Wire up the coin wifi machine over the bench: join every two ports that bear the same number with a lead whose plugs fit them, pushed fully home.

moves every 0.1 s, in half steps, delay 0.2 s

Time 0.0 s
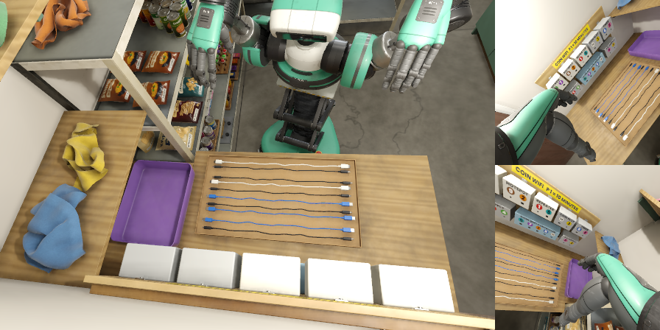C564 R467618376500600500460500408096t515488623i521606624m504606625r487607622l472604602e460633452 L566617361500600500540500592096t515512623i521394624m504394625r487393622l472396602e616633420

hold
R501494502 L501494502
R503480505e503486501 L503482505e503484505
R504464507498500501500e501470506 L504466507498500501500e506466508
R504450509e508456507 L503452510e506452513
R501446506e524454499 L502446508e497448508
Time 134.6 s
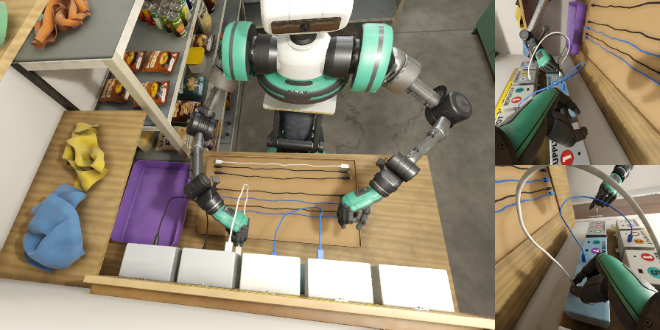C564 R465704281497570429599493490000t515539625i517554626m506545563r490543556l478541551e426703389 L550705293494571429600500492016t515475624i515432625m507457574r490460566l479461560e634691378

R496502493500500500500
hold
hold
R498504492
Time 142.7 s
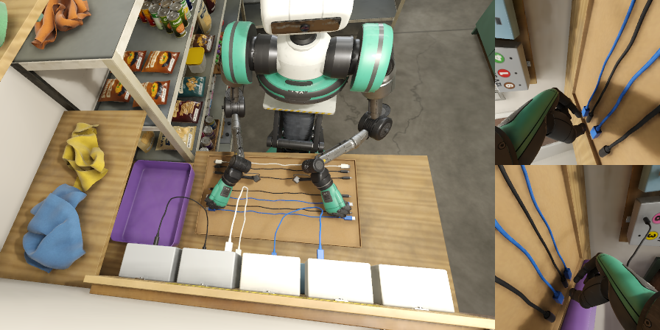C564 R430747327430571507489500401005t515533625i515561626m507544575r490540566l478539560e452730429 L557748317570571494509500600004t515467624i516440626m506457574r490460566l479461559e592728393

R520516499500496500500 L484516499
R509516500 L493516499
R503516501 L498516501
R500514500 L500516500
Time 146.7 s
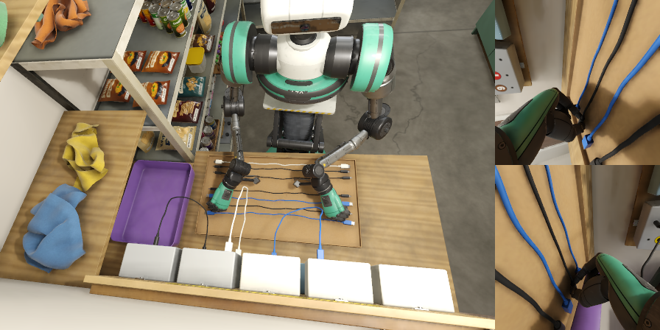C564 R429753326429571504494500400000t515536624i516558625m506544572r490540564l479539557e452730430 L557754314570571493510500599000t515464624i516442626m506456572r490460563l479461557e592728393

R499478503i501493498m500500497r500500497 L501476502t501494498i501508497m500500497r500500497l500500498
R501474515504500500500t501505499i501494499m500500497r500500497l500500498 L503472514503500501500t501495499i501506498m500500497l500500498
R503480530509500500500i501495499m500500497r500501498l500501498 L503480530508500498500t500496499i500505499m500500497r500499499l500499499
R504490536517500498500t501505499 L503492537517500498500m500500499
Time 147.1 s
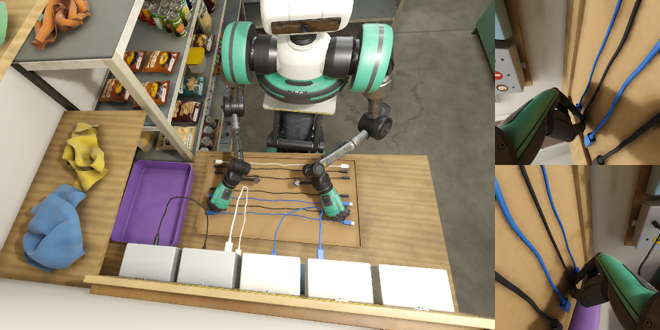C564 R429751326429571505494501400000t515536624i516557625m507544569r490540561l479540555e452730430 L557752314570571493510500599000t515464624i516443626m506456569r490460561l479460555e592728393

R503498532521500498500i501496498r500502500l500501500 L502500535523500497500r499498500e486506512
R503504519517500498500l500500501 L501506520517500498500i501505498m500500501l500500501e481508516
R501508506t501505499m500500501 L499508507e486506516
Ri500496499r499500501 Le493502508
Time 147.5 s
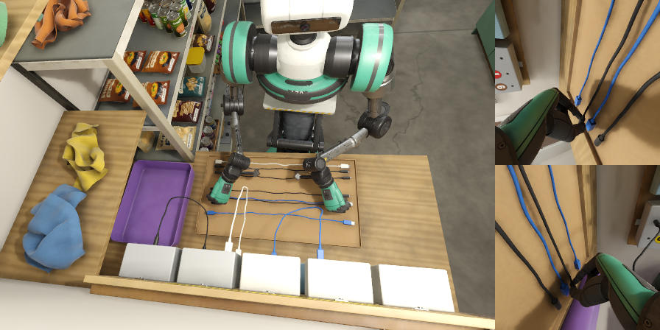C564 R430749333430570512494511401000t515535624i516557626m507544566r490541559l479541553e451730431 L557749321571570500511489599001t515465624i516443626m506456567r490459560l479459554e592729395

hold
Rt501504499l500499501
Rm500500501
hold
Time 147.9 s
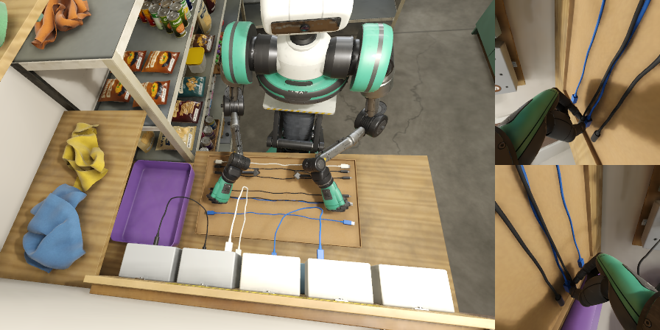C564 R430750334430570514494514401001t515536625i516558625m507544567r490542560l478541554e451730431 L557750322571570502510486598001t515465624i516443626m507456567r490459560l478459555e590730397

R500502500t501503499i501497499r500500501 L500502500t501496499i501504499m500500501r500500501
R500504500m500500501l501500501 L500504500l501501501
R500508500i500497499r500500501 L500506500t501497499i500503499m500500502r500500502
R500508500t501503499i500498499m500499502r500500501 L500508500
Rl500500501 Lr500500501l500500501
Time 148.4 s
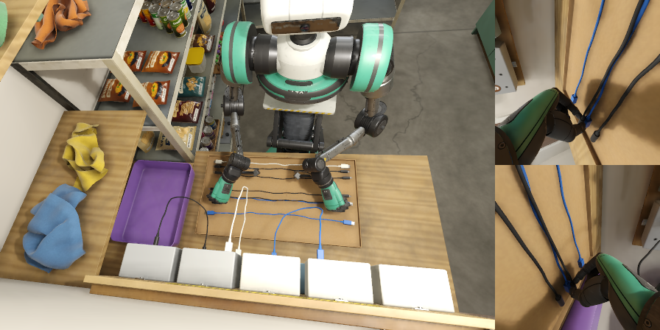C564 R430750334430570514494514401001t515535625i516558625m507544568r490541561l478540555e451730431 L557751322571570502511486598001t515465624i516442626m507456568r490459560l479460555e590730397

Rr500499501 Lm500500501
Lr500501501
Ri500499500m500500501
Rr500500501l501500501
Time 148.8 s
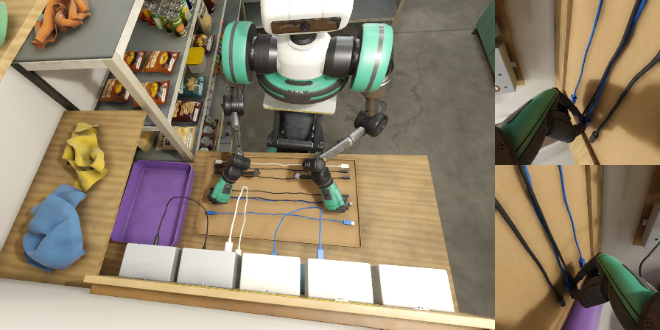C564 R430751334430570514494514401002t514534624i516558625m507543570r490541562l478540556e452730431 L557752322571570502511486598002t514466624i516442626m507456570r490459562l478460556e590730397

R500500500t502506499i500497500 L500498500t503494499i501504499m500500501l501500501
R499484498t503512497i501490497l501500500 L496484500500502500500t503488497i502511497m499500500l501500500
R501464497501496502500t504519493i503483493m500500498r500501498l500500498 L489464501498506501500t503481494i503517494m500500497r500499498l500499498e485504505
R505446491503490501500t503515495i503485494m500500497r500500497 L473442500496514504500t501488496i502513495r500500497l500500498e473506509
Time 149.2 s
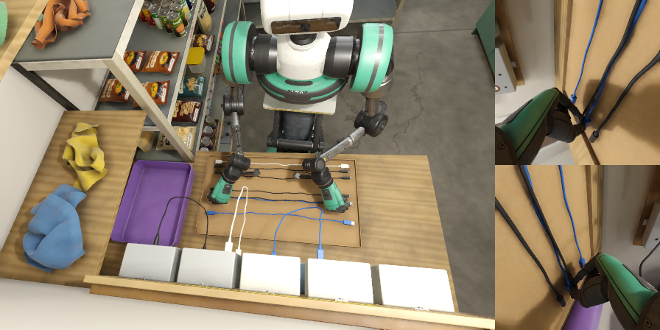C564 R430750334430570514494515401001t514535624i516558626m507543571r490541563l479540557e452730431 L557751322571570502511486598001t515465624i516442626m507456571r490460563l479460557e590730397

R509438487504486500500t501509497i501491497l500500498 L457430499493522508500t501490497i501511496m500500497r500500497l500499498e475504499
R510436484505482502500m500500497r500501497l501501498 L441426498491528509500m500500497r500499497l501499498
R511442481507478501500m500500497r500501497l501501498 L432428498490532512500m500500497r500499497l501499498e489496470
R513444480507474501500m500500497l500501498 L426428499490534512500m500500497l500499498e488494463
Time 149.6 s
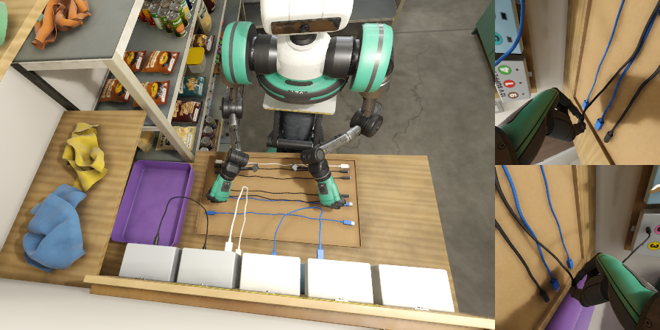C564 R431739331429569510502517401000t516536624i516558625m507543568r490541560l478540555e450730428 L550739322568573491523491597000t516465624i516443626m506456567r490459560l478460554e586730398

R513444480507472501500m500500497r500501497l500501498 L424430500490536512500t501487496i502512496m500500497r500499498l500500498
R511446481507472501500 L422428501490534512500t501490497i502510497m500499498l500499498
R508446480505470502500 L422426501490532512500t501487496i502512496
R508446480505470502500i502490497m500501499r500501499l500500499 L422426501490530512500t501490497i501510497r500499499
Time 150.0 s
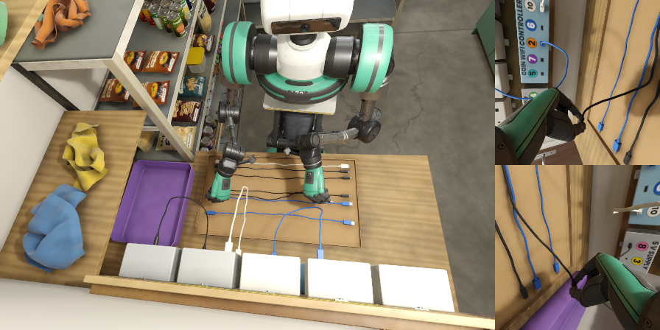C564 R434727327427568500521522405000t515536624i516558625m507544564r490542557l478541552e447728421 L534724320557577470547500588000t515464624i516443626m506456564r490458557l478459552e582729391

R507446479505470502500 L422426501492530511500
R505446479507470501500 L423426498492530511500i502511496
R505448482506468499500t501510497i501489496 L424428495492528511500t501489497i502512496
R502448481504468500500t501513496i501487495 L423428493492528511500e449474456
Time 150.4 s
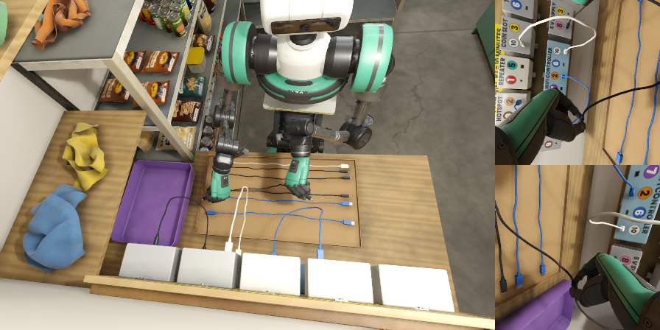C564 R436715322427567486541526412000t515536624i516558626m507544563r490543556l478542551e443726413 L516708320542578453565510575001t515464624i516442626m506455563r490457556l478458551e572728384

R502448481505468502500t501515495i502485494 L422426492491528509500t501490497i501510497e465462435
R501448479505468502500t502517494i503483493 L425426488491528509500t502488496i502511496e476452425
R499450480504468500500t502519493i503482492 L425428484492528511500t502486495i503514495e483444421
R498454479504466500500t503521492i504480492 L425428479492528511500t502484495i503516494e493436419
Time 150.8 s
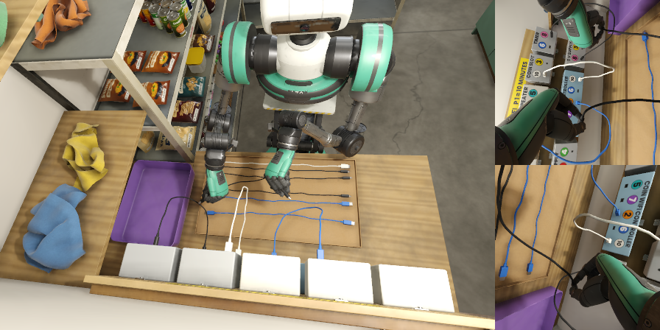C564 R437704318431567472560530426000t515536624i516557625m507545563r490543556l478542551e439722405 L499692318526577441578519560001t515465625i516443626m506455563r490457556l478458551e562722373

R496456479504466500500 L424428477492528511500t502483494i503518493e502426419
R496460479503464501500 L427432474492530511500t502481492i502520491e509422424
R498464479502462499500i495480490 L429436473493530512500t503479491i503522490e514422433
R500472478500462500500t509513495i493483491 L432442471493528512500e520422441
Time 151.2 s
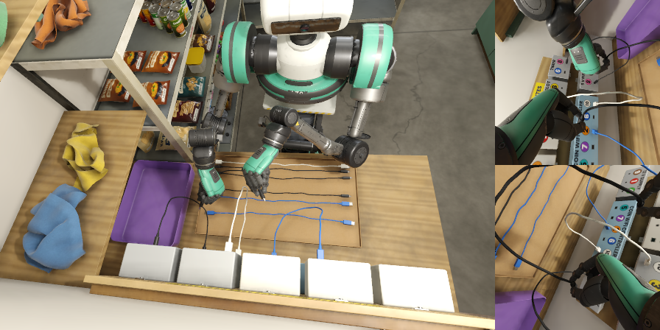C564 R437695313440568458576533444000t512539623i526555625m507545563r490543556l478542551e436716396 L482677313508574433587527541000t516464624i517443626m506455563r490457556l478458551e559708356

R499476476500462500500t508513495i493485493e472474489 L437446468492528511500i504521491e522420449
R497486477497462499500t509512496i496485493e463472498 L442454469492528511500e522426460
R497492475496462497500t509512496i498487494e472478498 L441458467493528512500e520432468
R491502469496464497500t509515495i500484493e488486493 L439462459493530512500e511444477
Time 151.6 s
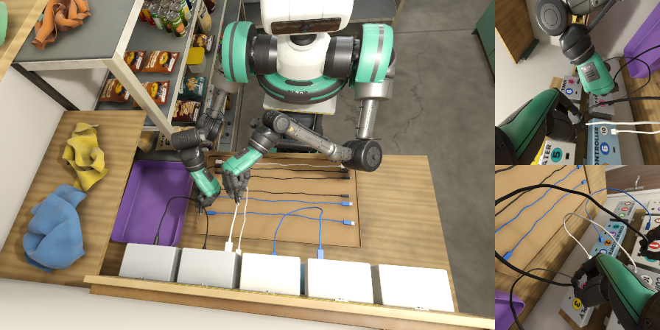C564 R437689307453568443588533467000t507539622i519556625m507545563r490543556l478542551e432710392 L467665307489570429591535521000t516464624i516443626m506455563r490457556l478458551e562691343

R484514459496466497500t508513496i500485494 L440466452493530512500e498462487
R469534446497476499500t506508498i501491497m500501499 L452486439492528511500
R455552437497488499500t505508498 L466506432494524510500
R452558439t503510497i502489496 L489528432496514506500
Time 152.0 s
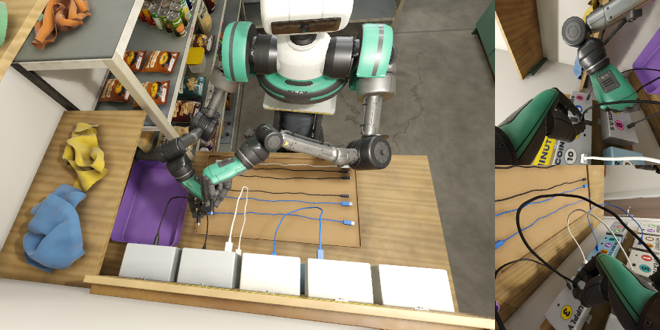C564 R435690299471567431594531490000t509537623i516557625m507545563r490543556l478542551e428707390 L454658298470565430591542500000t516464624i517443626m506455563r490457556l478458551e563678338

R455552446500498500500t502513496i502487495 L505542437
R465540461t502515495i503485494 L512542452499502503500
R476528474t502517494i503483493 L511528468t502485495i502515494
R488514486t503519493i503482492 L507514483t501491498i501510497m500500499
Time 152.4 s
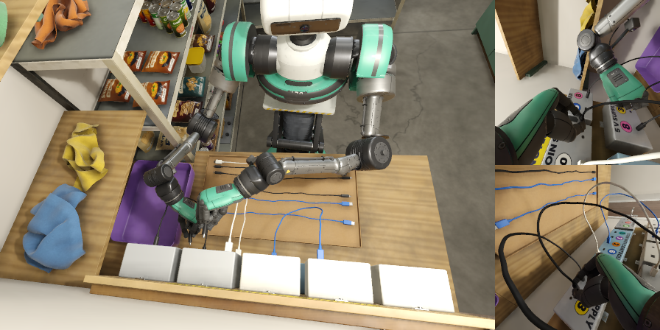C564 R425702286474567430595531494000t509537623i516557625m507545562r490543556l478542551e427704388 L451664285462562432589545491000t516464624i517443626m506455563r490457556l478458551e564678338

Rt503511497i501489496 Lt501490497
Rt506508498i501492497
R501500502
hold
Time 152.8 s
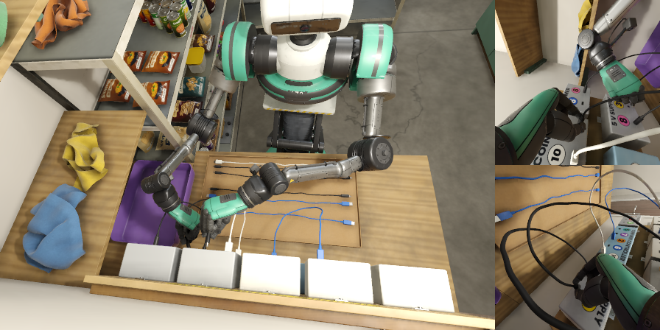C564 R423704284474567430595531494000t504538623i516556625m507545562r490543556l478542551e427703386 L452667281461562432588546490001t515465624i516443626m506455562r490457556l478458551e565680338

hold
hold
hold
hold
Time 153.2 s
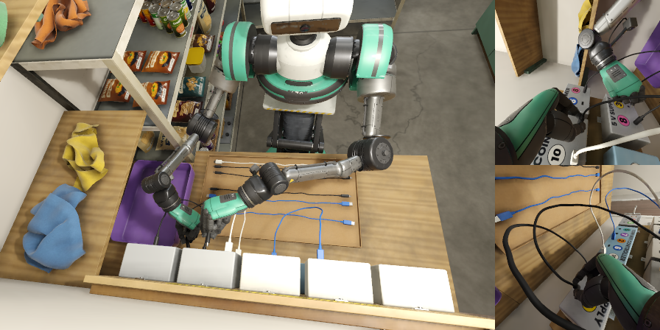C564 R423705284473567430595531493000t506537623i516556625m507545562r490543556l478542551e427703387 L452667281461562432588546491001t515465624i516443626m506455562r490457556l478458551e565680338

hold
hold
hold
hold
